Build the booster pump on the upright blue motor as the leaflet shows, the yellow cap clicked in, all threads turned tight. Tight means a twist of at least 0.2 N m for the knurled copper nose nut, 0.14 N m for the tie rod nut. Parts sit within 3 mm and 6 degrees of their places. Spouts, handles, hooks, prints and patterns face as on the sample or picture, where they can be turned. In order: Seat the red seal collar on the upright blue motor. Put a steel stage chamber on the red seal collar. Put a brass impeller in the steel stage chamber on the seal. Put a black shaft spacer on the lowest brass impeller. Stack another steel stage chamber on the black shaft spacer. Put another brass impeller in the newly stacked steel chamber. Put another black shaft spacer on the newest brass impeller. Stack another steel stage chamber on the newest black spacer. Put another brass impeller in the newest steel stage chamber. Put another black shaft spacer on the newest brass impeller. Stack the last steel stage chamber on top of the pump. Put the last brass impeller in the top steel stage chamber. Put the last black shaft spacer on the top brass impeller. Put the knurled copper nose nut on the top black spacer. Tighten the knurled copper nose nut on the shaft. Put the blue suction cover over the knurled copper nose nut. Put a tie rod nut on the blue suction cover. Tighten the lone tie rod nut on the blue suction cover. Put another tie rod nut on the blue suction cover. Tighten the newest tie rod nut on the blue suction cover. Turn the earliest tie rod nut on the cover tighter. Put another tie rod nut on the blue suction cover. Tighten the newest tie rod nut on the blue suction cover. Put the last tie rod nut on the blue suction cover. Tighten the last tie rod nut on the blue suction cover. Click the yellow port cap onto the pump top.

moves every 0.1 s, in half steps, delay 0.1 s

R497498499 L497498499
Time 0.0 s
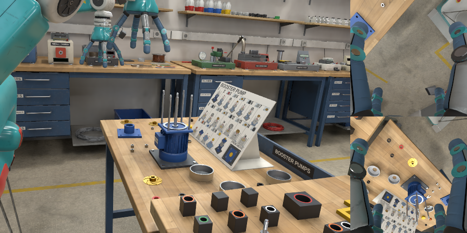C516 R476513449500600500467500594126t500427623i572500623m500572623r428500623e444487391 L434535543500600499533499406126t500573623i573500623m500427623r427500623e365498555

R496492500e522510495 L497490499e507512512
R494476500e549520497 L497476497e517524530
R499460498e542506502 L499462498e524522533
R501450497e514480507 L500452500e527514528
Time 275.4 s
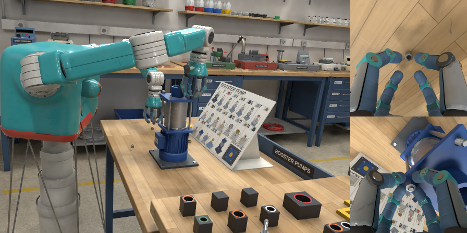C516 R519558528494600503461495592018t500486621i515500621m500517621r486500621e482516468 L481613625500600500526500404028t500520623i521500623m500479623r479500623e441533678

R499498498502468499500t500514492i481500488m500476486r522500486
R497498499498490496500t500512492i480500485m500475483r524500483
Rt500513491i478500483m500472480r527500480
R497496499t500514490i477500482m500471479r528500479
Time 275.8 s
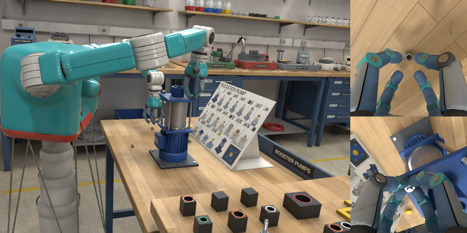C516 R519558529493600503438494578008t500492619i509500618m500514621r488500620e482517468 L481613625500600500526500404028t500520623i521500623m500479623r479500623e441533678

Rm500471478
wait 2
R498496501499514498500
R499496503497530499500
R499496503498536501500
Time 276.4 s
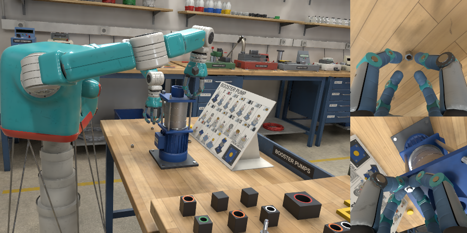C516 R519558529494600503441494581008t500493619i508500618m500514620r488500620e482517468 L481613625500600500526500404028t500520623i521500623m500479623r479500623e441533678

R501496502498536501500m500472479r529501478
R501496502498536501500
R501496502498536501500
R500496500498528501500e496488502
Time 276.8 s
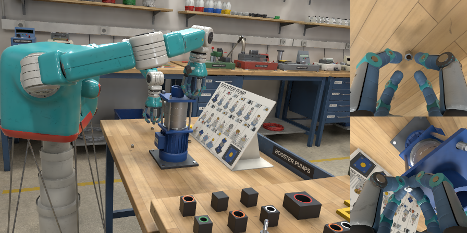C516 R519558529494600503464495593008t500492619i508500618m500514620r488500620e482516468 L481613625500600500526500404028t500520623i521500623m500479623r479500623e441533678

R500496500498518501500
R498496501498514501500i476501482m500471478r527501479
R499496503500512500500
R499496503500512500500
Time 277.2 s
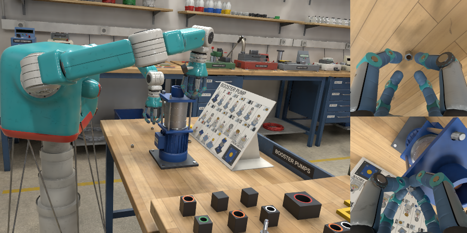C516 R519558529494600503481496598007t500493618i509500619m500514621r490500620e481515468 L481613625500600500526500404028t500520623i521500623m500479623r479500623e441533678

R499496503500514500500t500512491i476501481m500470477r526501479
R499496503498522501500
R499496503498528501500i476501480r526501479
R499496503498520501500i476501481r526501479
